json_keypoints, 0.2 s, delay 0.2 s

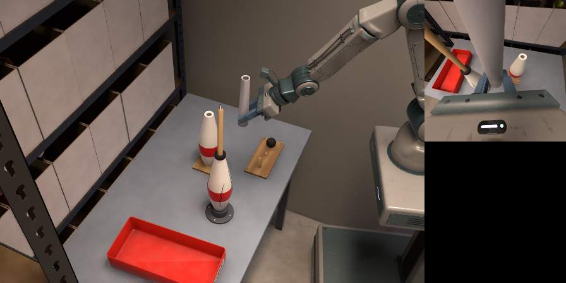R 600 -4 369, 76 3 -64, 4 -100 0, 29. Base. Camera 531 1066 1325, 11 -70 -71, -99 -15 -1
{"arm": {"points": [508.4, -7.0, 446.5, 599.4, 20.8, 369.4, 601.1, -27.9, 369.3]}, "base": [0.0, 0.0, 0.000]}

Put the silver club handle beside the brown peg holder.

{"arm": {"points": [487.5, -42.3, 356.2, 579.3, -24.9, 278.4, 578.4, -64.1, 278.4]}, "base": [0.1, 0.0, 0.000]}
